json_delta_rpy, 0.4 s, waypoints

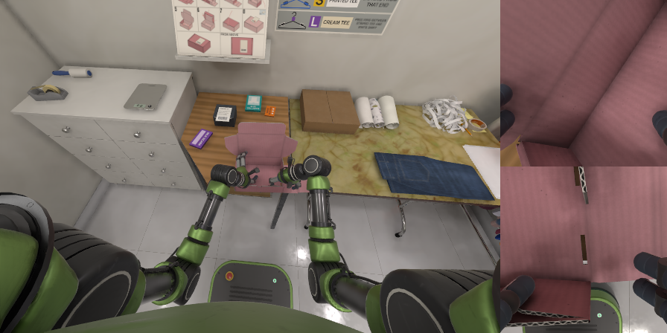R 505 -107 791, 19 5 -98, 5 -100 -4, 80, tips 0 -49 145, 12 48 147, -12 48 147. L 585 52 803, 85 -19 -50, -52 -50 -69, 113, tips 0 66 145, 12 -65 146, -12 -64 147. Base. Camera 99 7 1543, 55 5 -84, 9 -100 0

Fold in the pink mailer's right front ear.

{"right": {"position": {"x": 28.2, "y": -13.8, "z": 32.5}, "rotation": {"roll": 11.9, "pitch": -1.7, "yaw": -6.7}, "grip": 0.51, "thumb": {"thumb_x": 0.0, "thumb_y": 9.0, "thumb_z": 1.1}, "index": {"index_x": 0.0, "index_y": -9.3, "index_z": 0.0}, "middle": {"middle_x": 0.0, "middle_y": -7.9, "middle_z": 0.0}}, "left": {"position": {"x": -2.4, "y": -0.9, "z": -14.5}, "rotation": {"roll": 1.5, "pitch": 0.1, "yaw": 0.2}, "grip": 1.00, "thumb": {"thumb_x": 0.0, "thumb_y": 27.2, "thumb_z": -12.3}, "index": {"index_x": 0.0, "index_y": -0.7, "index_z": 0.1}, "middle": {"middle_x": 0.0, "middle_y": -0.2, "middle_z": -0.2}}, "base": {"forward": -0.1, "left": 0.0, "turn_left": 0.0}}
